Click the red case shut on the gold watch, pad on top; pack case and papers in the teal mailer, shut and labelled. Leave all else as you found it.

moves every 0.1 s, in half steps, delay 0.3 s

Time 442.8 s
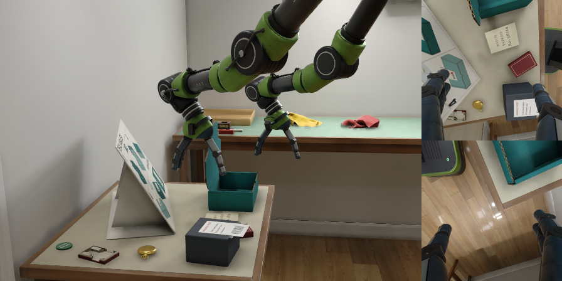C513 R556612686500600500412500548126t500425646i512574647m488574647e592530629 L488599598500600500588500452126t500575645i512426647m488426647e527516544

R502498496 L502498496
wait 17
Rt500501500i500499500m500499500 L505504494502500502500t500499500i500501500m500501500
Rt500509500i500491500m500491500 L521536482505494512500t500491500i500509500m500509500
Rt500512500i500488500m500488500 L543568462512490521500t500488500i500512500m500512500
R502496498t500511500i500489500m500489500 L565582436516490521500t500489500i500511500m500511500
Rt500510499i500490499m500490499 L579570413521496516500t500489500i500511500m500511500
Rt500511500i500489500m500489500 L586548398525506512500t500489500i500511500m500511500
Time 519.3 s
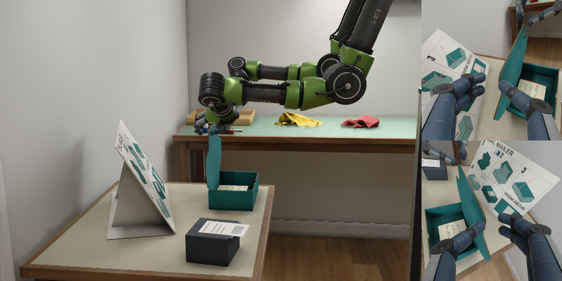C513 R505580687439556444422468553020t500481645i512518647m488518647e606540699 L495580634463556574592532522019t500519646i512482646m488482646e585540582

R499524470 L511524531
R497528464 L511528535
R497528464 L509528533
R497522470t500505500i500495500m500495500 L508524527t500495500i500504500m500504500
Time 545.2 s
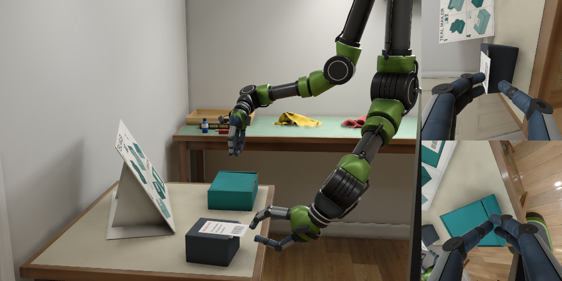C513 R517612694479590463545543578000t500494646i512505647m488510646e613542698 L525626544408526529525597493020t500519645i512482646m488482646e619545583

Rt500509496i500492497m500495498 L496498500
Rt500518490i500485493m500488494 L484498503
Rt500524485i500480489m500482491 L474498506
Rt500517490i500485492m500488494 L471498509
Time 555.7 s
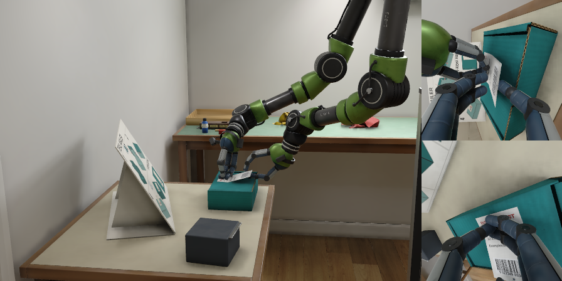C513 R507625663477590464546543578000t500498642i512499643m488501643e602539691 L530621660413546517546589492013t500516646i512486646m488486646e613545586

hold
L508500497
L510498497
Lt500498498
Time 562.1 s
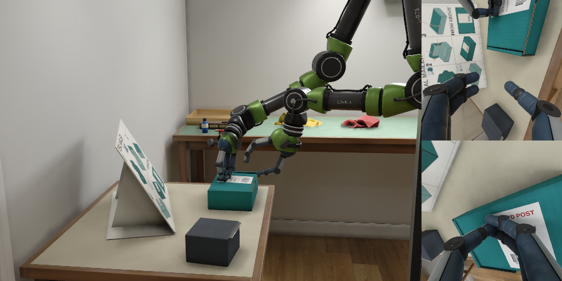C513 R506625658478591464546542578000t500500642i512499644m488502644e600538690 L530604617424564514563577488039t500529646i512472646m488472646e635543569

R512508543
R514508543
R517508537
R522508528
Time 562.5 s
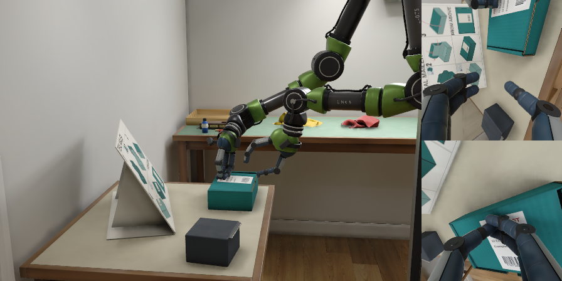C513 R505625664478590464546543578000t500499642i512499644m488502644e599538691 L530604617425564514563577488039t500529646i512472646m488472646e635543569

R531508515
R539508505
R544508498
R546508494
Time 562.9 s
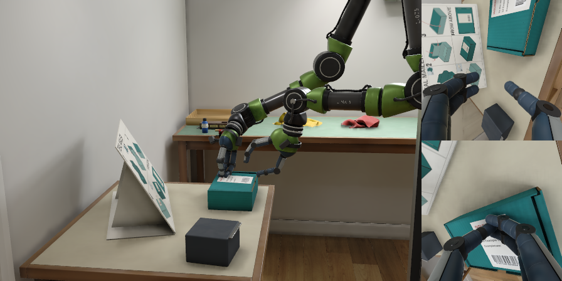C513 R508625669478590464546543578000t500499642i512499644m488502644e602539693 L529604617425564514563577488039t500529646i512472646m488472646e635543569

R547508492
R547508492
R546508492
R546508492
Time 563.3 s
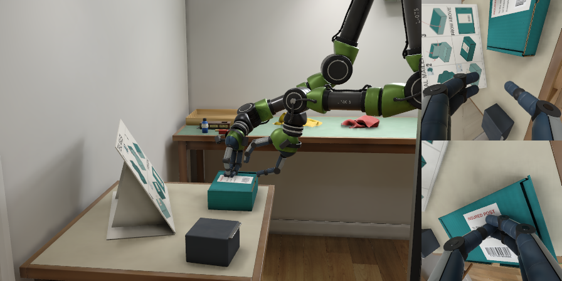C513 R514625669478591464546542578000t500500642i512499644m488502644e610541692 L530604617424564514563577488039t500529646i512472646m488472646e635543569

R546508492
R546508492
R546508492
R544508492
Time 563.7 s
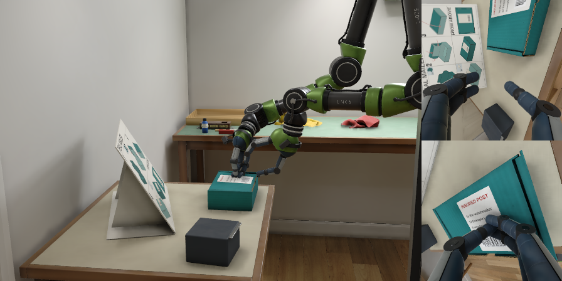C513 R520626668478591464546542578000t500500642i512499644m488502644e617543691 L530604617425564514563577488039t500529646i512472646m488472646e635543569

R534508493
R524504496
R514484505
R511462515i500486492m500488493
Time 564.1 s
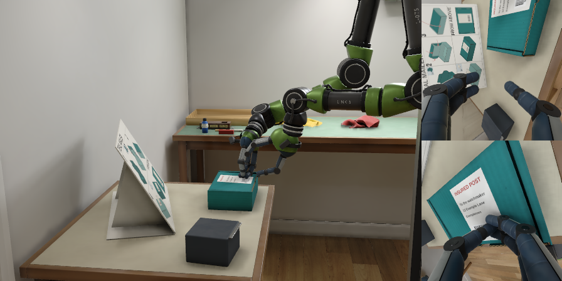C513 R526626666478591464546542578000t500500642i512499644m488502644e623544690 L530604617425564514563577488039t500529646i512472646m488472646e635543569

R509438535t500509494i500494496m500495497
R513428557t500491501i500511501m500510501
R517428577t500478503i500517502m500519503
R520428593t500478503i500518502m500519503
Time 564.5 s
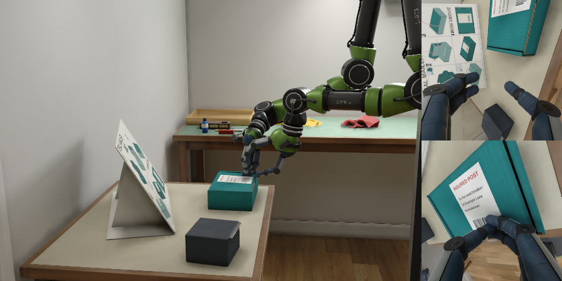C513 R528621668478591464546542578000t500500642i512500644m488502644e627545690 L529604617425564514563577488039t500529646i512472646m488472646e635543569

R521430603i500517502
R521434601
R514452573
hold
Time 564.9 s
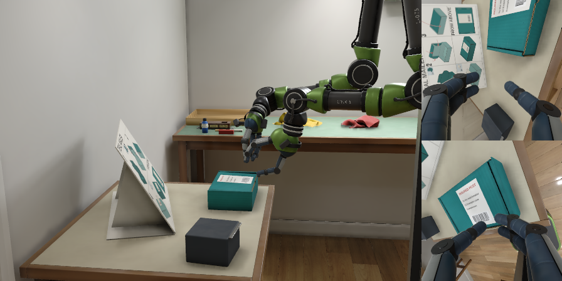C513 R530609682478591464546542578023t500478645i512517646m488520647e630545690 L530604617425564514563577488039t500529646i512472646m488472646e635543569

R505490514
hold
hold
hold
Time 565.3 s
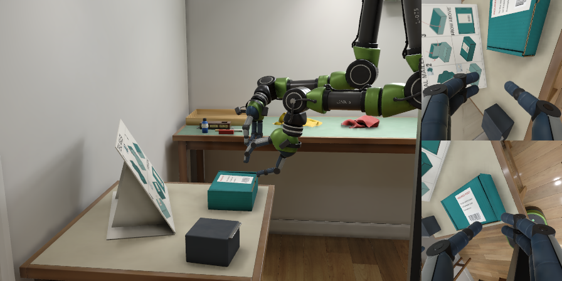C513 R532603691478591464546542578029t500476645i512523647m488522647e630545691 L529604617425564514563577488039t500529646i512472646m488472646e635543569

hold
hold
hold
hold
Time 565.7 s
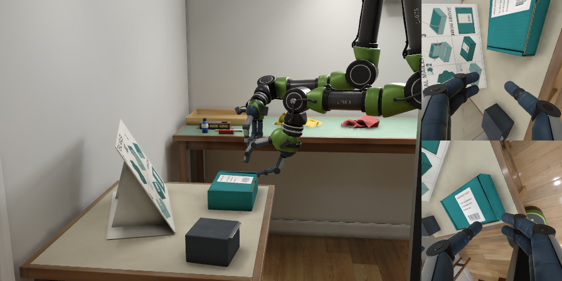C513 R532603692478591464546542578029t500476645i512523647m488522647e630545691 L530604617425564514563577488039t500529646i512472646m488472646e635543569

hold
hold
hold
hold
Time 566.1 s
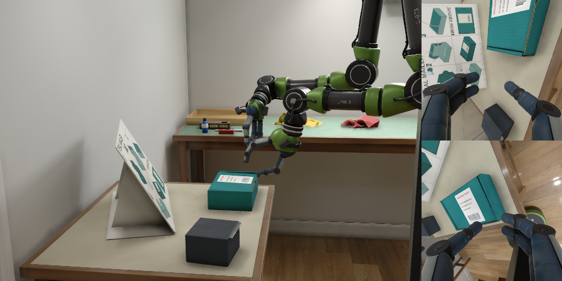C513 R532603692478591464546542578029t500476645i512523647m488522647e630545691 L530604617425564514563577488039t500529646i512472646m488472646e635543569

done
